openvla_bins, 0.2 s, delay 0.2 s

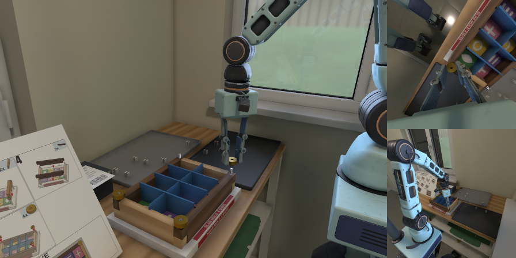R 107 74 747, -1 94 34, -94 10 -32, 27. Base. Camera 1237, 2 -94 -35

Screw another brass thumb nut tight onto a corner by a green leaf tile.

128 130 129 128 128 128 40 128 128 128
